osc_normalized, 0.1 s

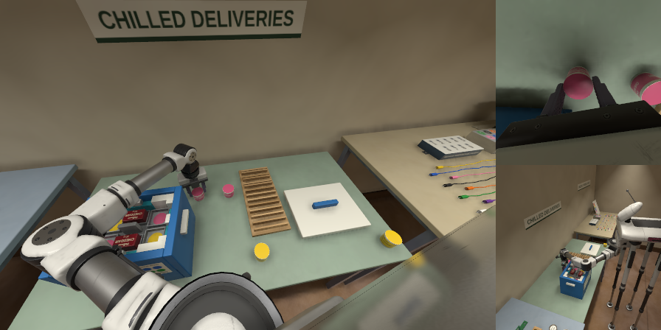R 757 2 46, -1 1 -100, 4 -100 -1, 51. Base. Camera 246 -32 659, 66 -28 -70, -39 -92 0

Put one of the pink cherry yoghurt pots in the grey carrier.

[-0.006, 0.002, 0.075, 0.000, 0.000, 0.000, 0.10, 0.000, 0.000, 0.000]
